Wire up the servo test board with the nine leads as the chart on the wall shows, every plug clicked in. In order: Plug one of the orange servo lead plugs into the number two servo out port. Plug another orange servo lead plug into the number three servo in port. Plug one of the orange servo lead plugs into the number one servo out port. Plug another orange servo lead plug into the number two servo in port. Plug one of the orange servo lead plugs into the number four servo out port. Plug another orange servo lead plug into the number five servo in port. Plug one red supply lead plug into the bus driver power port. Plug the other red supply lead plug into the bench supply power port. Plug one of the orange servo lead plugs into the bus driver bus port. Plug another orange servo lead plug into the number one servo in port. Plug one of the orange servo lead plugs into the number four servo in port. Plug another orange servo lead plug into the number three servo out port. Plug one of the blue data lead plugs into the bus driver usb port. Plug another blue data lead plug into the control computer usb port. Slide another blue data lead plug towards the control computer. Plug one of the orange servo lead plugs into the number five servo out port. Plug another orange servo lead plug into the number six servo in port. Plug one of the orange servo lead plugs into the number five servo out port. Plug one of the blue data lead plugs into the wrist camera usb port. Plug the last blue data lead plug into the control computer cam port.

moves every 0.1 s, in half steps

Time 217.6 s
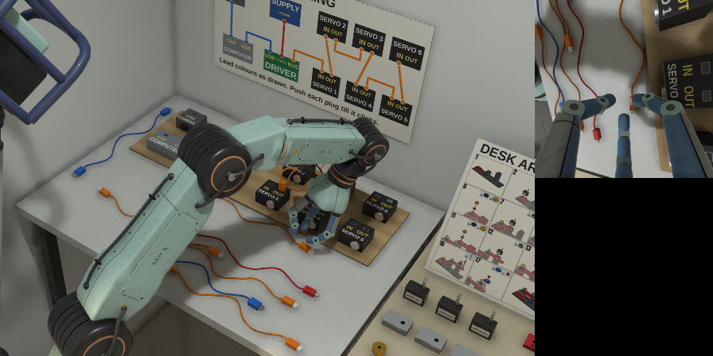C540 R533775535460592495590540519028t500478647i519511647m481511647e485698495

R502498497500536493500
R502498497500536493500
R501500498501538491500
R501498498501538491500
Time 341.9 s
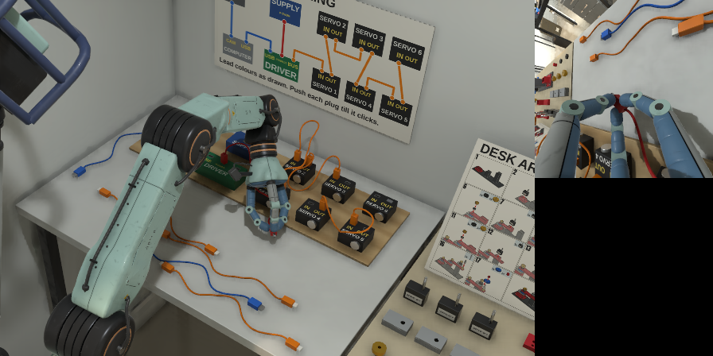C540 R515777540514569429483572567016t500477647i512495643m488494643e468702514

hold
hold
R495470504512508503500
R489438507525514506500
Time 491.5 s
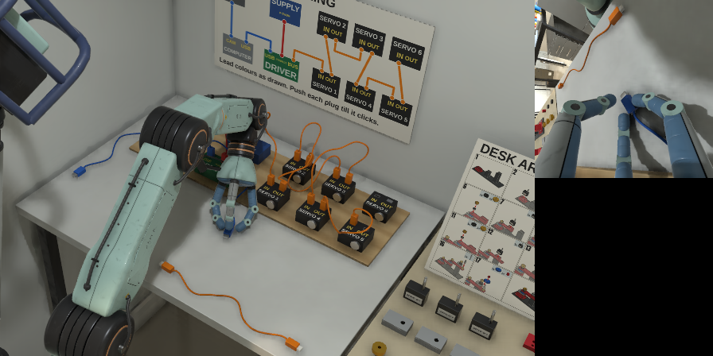C540 R493783546489569429510572569027t500479647i519511647m482511647e466706519

R500508500
hold
R500504500
hold
Ri500502501m500503501
Rt500505500i496500501m504500501
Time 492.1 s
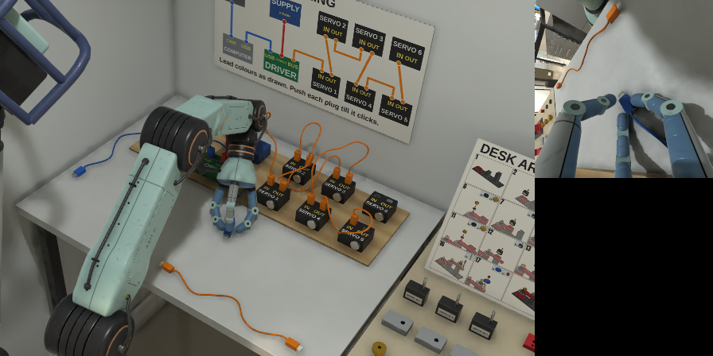C540 R493784546489570429510572569026t500479647i518509646m482509646e466706519

Ri496499501
R498504499t500505500i496499500m505499500
R500506500t500505500i495499500m505499500
R500506500t500505500i499501500m501501500
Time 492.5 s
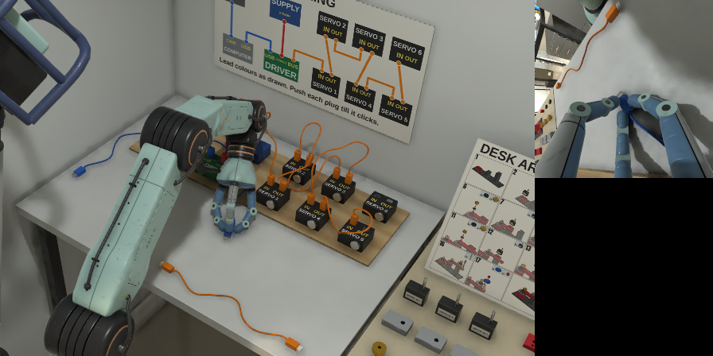C540 R493784546489570429510572569015t500486647i515506647m486506647e466706519

R501508498t500505500
R499510497t500505500i500503500
R499512497t500505500
R499514497t500501499i498503500m502503500
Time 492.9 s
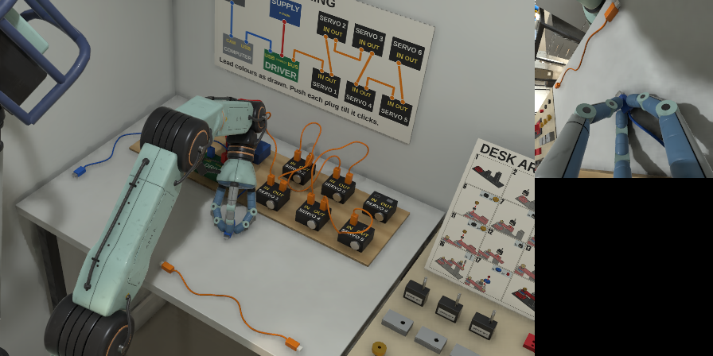C540 R493785546489570429510572569012t500490648i515504645m486504646e466706519

R499516497t500511493i486496493m515496493
R499518497t500510494i488497495m513497495
Rt500510495i489499496m511499496
hold
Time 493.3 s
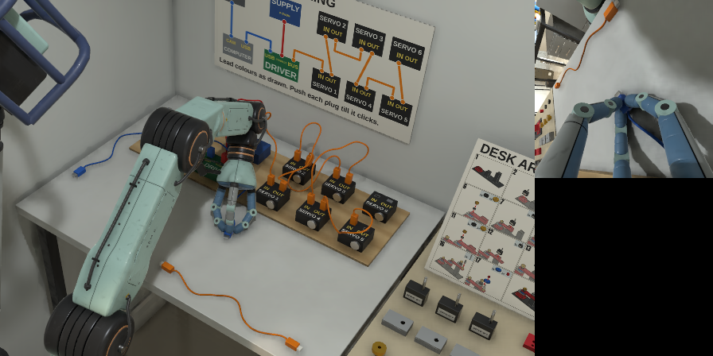C540 R493785546489569429510572569010t500489647i514502644m487502645e467707520

R499514497500498500500t500511495i489499496m511499495
Rt500512494i487499495m512499494
Ri486498494m513498494
Rt500513494m515497494
Rt500498499i485497493m515497493
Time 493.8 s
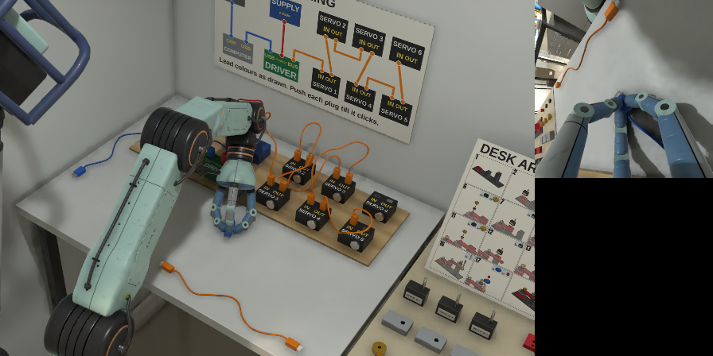C540 R493785546490569428510572568010t500489647i514502644m487502645e466707520

Rt500488499
Rt500490498
Rt500488498i486501494m514500494
Rt500496500i486503496m514503496
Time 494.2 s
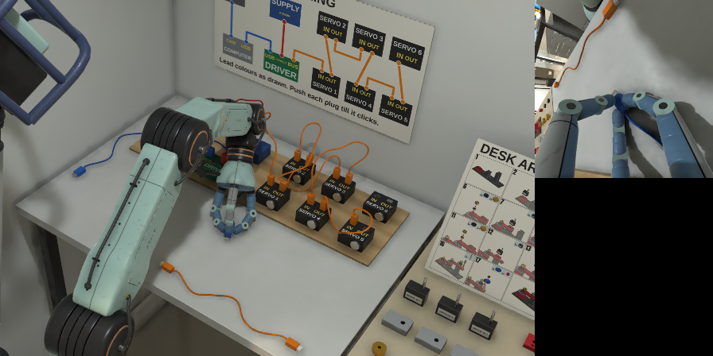C540 R493786546490569429510572569018t500476644i514498643m487498643e467707520

Rt500503502
hold
hold
hold
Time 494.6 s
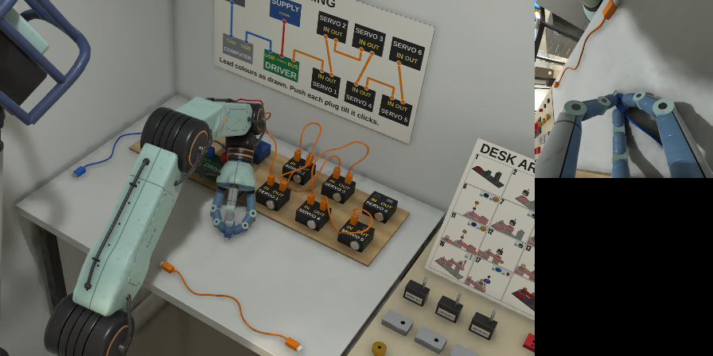C540 R493786546490569429510572569015t500480647i514498644m487498644e466707520

hold
Rt500505498i495507500m505506500
Rt500516493i482500492m518499492
Rt500524486i471493481m529493481
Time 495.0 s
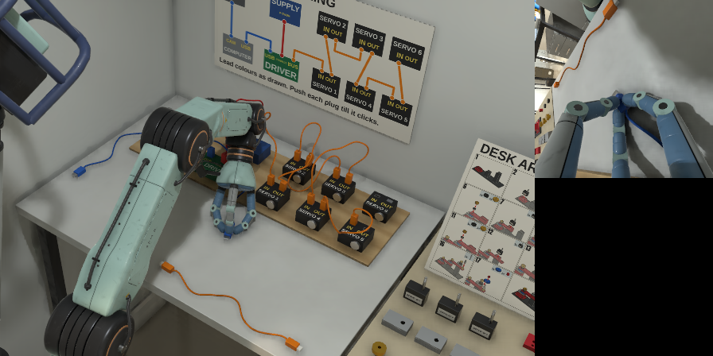C540 R493786546490569429510572569012t500485645i514499644m487498644e466707520

Rt500523486i467490476m533490475
Rt500521487i467490475m533490475
Rt500519489
Ri466490475
Rm533491475
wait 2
Rt500491500i466491474
Rt500487499
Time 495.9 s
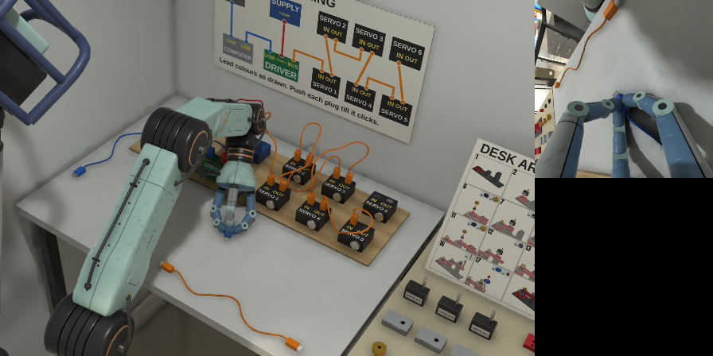C540 R493786546490569428510572568011t500486643i513498643m488498643e467707520

hold
Rt500490499i466496476m533496476
Rt500500501i466497477m533497477
Rt500506501
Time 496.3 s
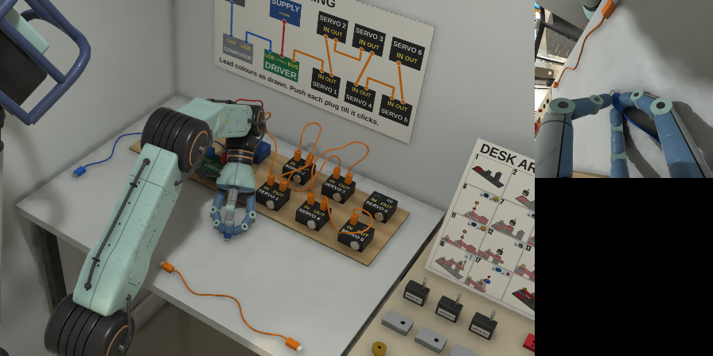C540 R493787546490569429510572569021t500473642i513494642m488494642e467707520

hold
hold
hold
Rt500507499
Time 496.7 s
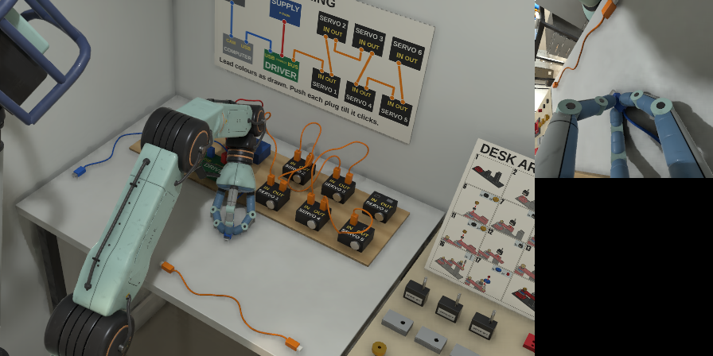C540 R493787546490569429510572569017t500478644i513494642m488494642e467707520

Rt500510498
Rt500513496
Rt500514495
R500492500t500515492
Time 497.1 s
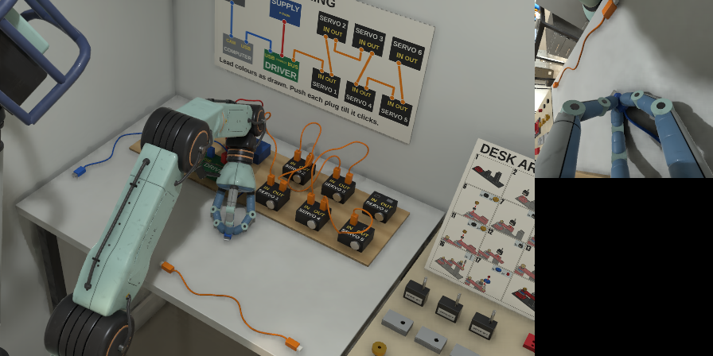C540 R493787546490569429510572569014t500482644i514495643m488495643e467707520

R500480500t500514491m533495476
R500472500
R500468500
R500466500
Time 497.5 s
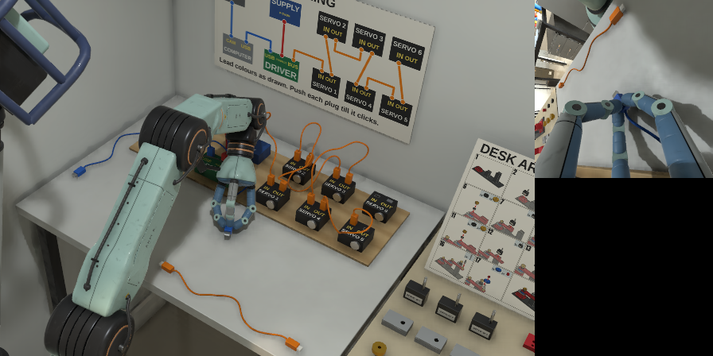C540 R493782546490569429510572569009t500489640i513497644m488497643e466705518

R500466500
R500478500
hold
hold
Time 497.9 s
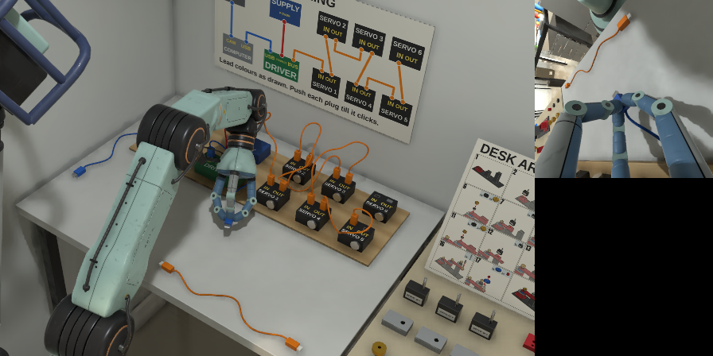C540 R493777546490569429510572569009t500489639i513497644m488497643e465703517

R500500500
R500494500503502499500
R498468503513504498500
R495442509524506496500
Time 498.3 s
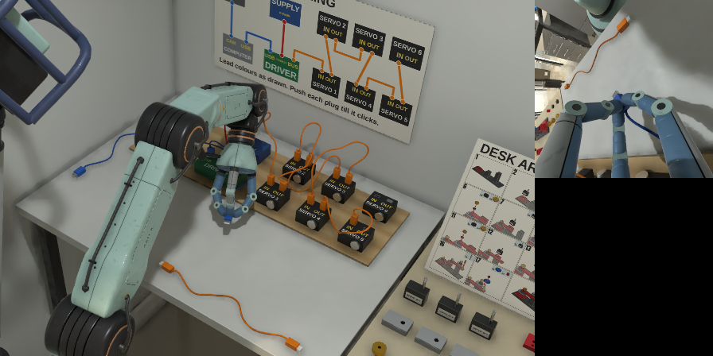C540 R493772547489574433512567573009t500489639i513497644m488497643e465701515

R491430518532508494500
R486430527532510494500
R483434536532510494500
R479442541533508492500
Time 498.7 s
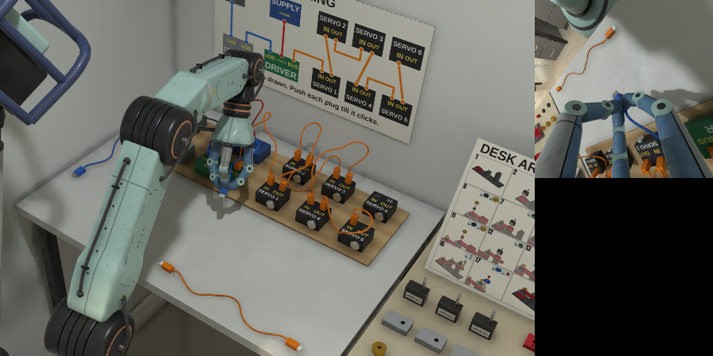C540 R489758554490588454520547586009t500489639i513497644m488497643e460692506

R475448548533508492500
R472454553531508491500
R470460557532510489500
R469466558532510489500
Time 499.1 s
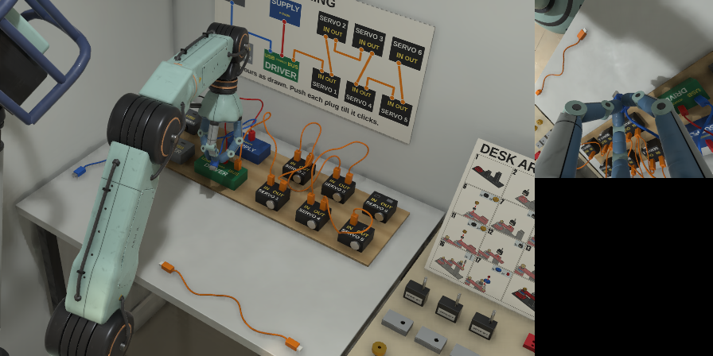C540 R484749566495597477529523593009t500489639i513497644m488497643e456687501

R467470562534508490500
R466478564532508489500
R466484564532510487500
R465490565532510487500
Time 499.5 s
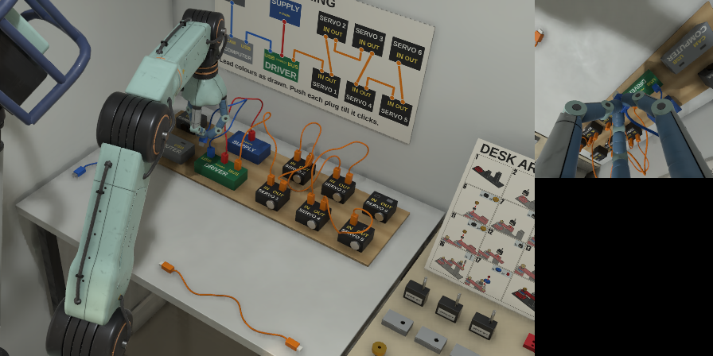C540 R477744581504600500536499593009t500489639i513497644m488497643e452684498

R465496565532508487500
R464502567532508487500
R466510564531508484500
R466520564531510484500
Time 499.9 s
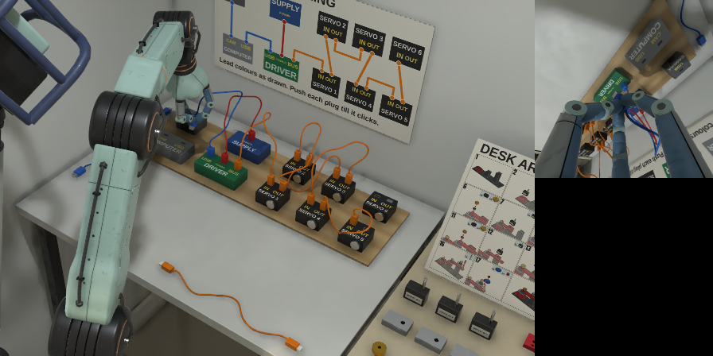C540 R469745596516596522541474587009t500489639i513497644m488497643e448683497

R465530561531510484500
R469540558531508484500
R473552549530508481500
R478562540530510481500
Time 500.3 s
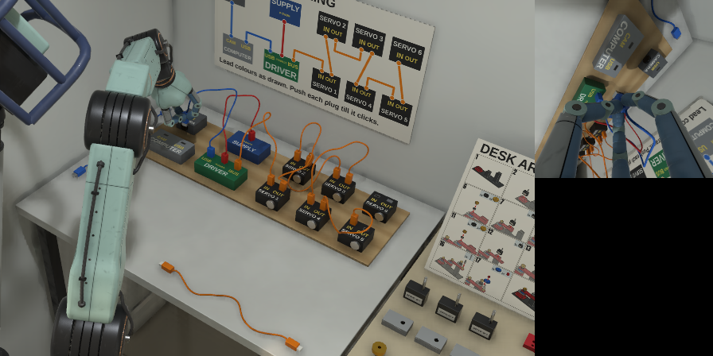C540 R464754608530587540542450576008t500489639i513497644m488497643e445683498

R482566529528508482500
R487566518524506484500
R491554506515502491500
R497538501
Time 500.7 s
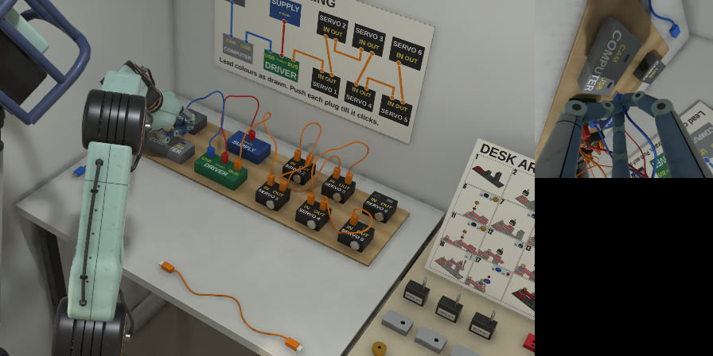C540 R461765612539577550540437566008t500489639i513497644m488497643e444685500

R500520500
hold
hold
hold
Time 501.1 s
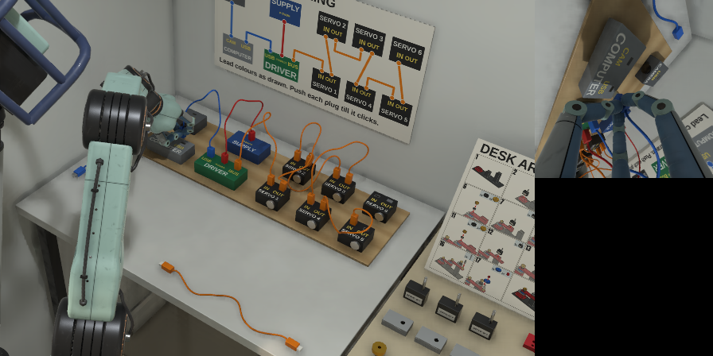C540 R461767612539577550539437567008t500489639i513497644m488497643e444685501

hold
hold
hold
hold
R502506501500502500500
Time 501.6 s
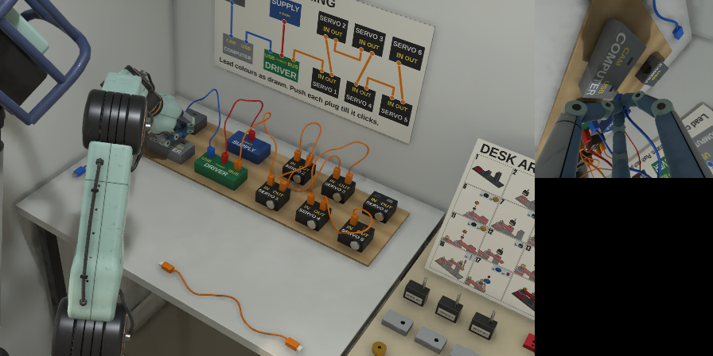C540 R461767612539577550539437567008t500489639i513497644m488497643e444685501

R502512501502504501500
R502514501
R500510500
R500510500
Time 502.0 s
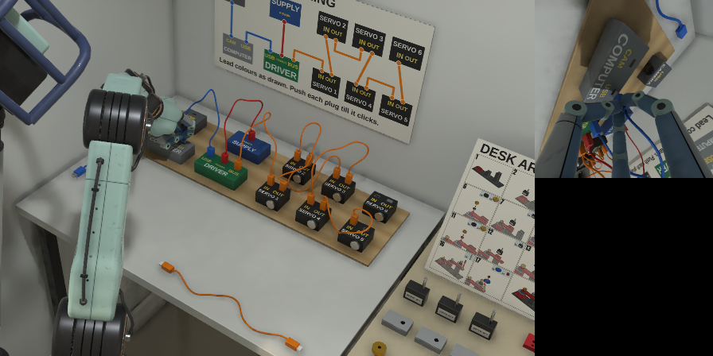C540 R462769612539577550541436565008t500489639i513497644m488497643e444686502

R500510500
R501510498
R501510498
hold
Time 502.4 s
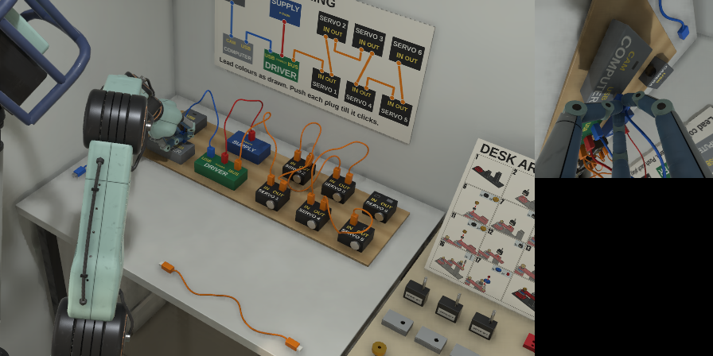C540 R462771612539577551541436565008t500490639i513497644m488498643e444686503

hold
hold
R500512500
R500518500
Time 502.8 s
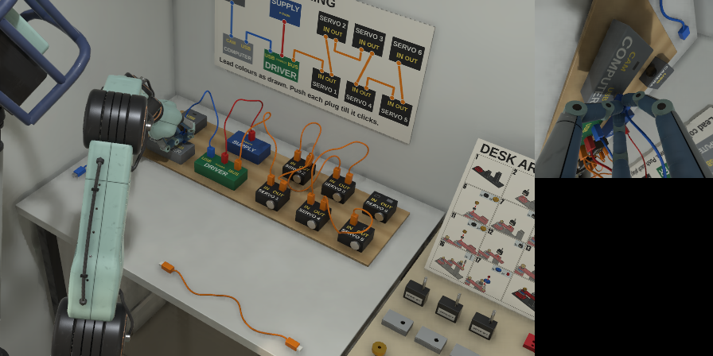C540 R462771612539577551541436565007t500490639i513498644m488498643e444686503

R502522501
R502522501
hold
Rt500484508
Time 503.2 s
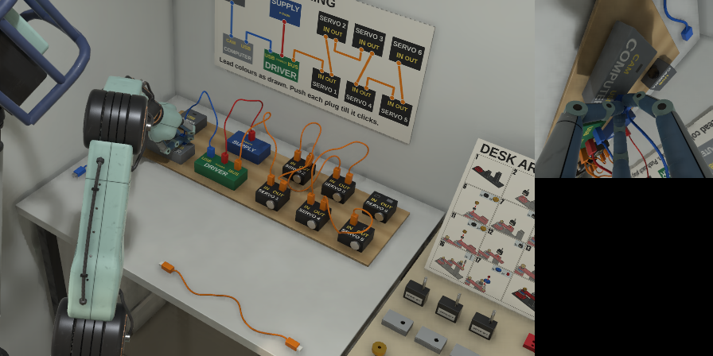C540 R462773612540576551541436565007t500491638i513499644m488499643e444686503

Rt500476510
Rt500471510
Rt500489504i474491483m524491483
R500510500t500500501i490498496m510498496
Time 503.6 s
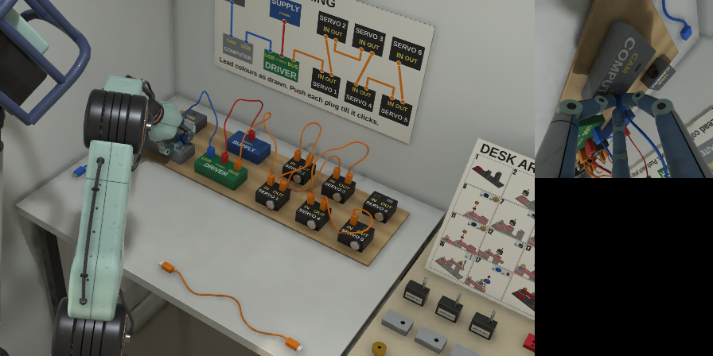C540 R462772612539576551541436565016t500479644i514497644m488497643e444686503

R500506500t500504498i500502500m500502500
R500504500t500502498i502503500m498503500
Rm499502500
R498500499t500502500
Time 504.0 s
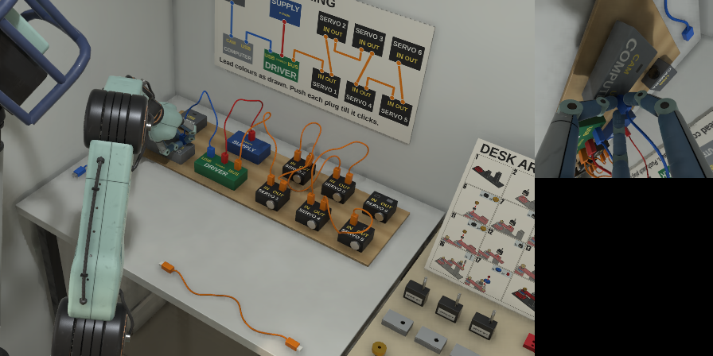C540 R462773612539577550541436565017t500481643i516499644m486499644e444686503

Rt500504500
R496496495
R492492490
R487488483
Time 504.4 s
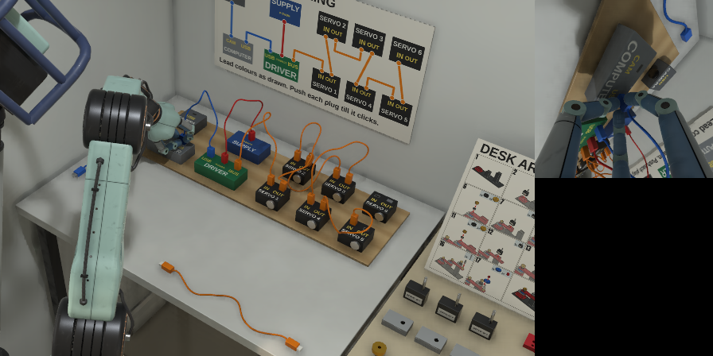C540 R461772610539577550541436565015t500485643i516500644m485500644e443686502

R485484479
R482474480500496500500t500498501i504505501m496505501
R483464482499490502500t500495503i504508502m495508502
R487468483497480501500t500494503i503509502m495509502
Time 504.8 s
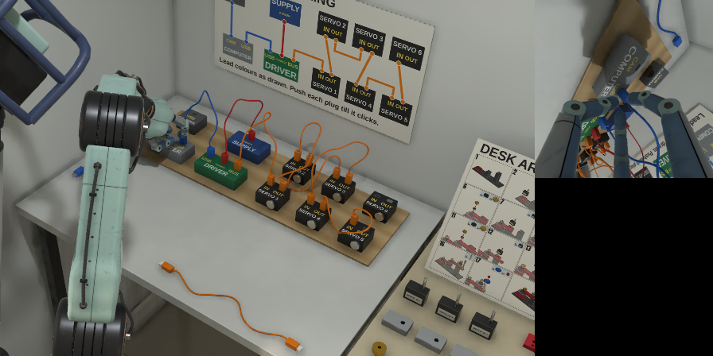C540 R457766606536577552537437568021t500482645i519505645m482505645e443682496

R489476487497468501500t500495503i502507502m497507502
R490480489496464502500t500497501
R488480488496464502500t500498501i501503501m499503501
R487480487496462502500
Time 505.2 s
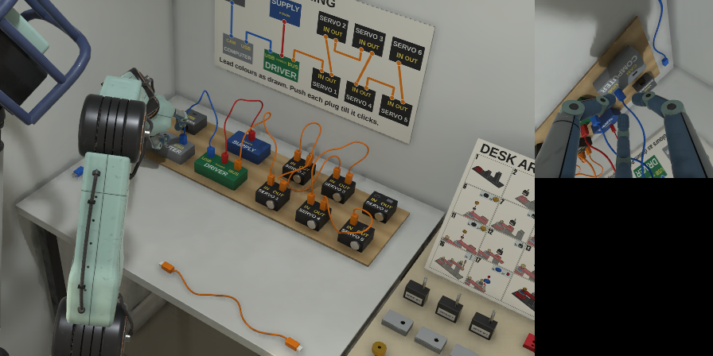C540 R454761603521579558518439577029t500478646i520511647m480511647e445679488

R486482489496462502500i500501500
R486482489496462502500
R483484490496464502500
R483486490495464501500
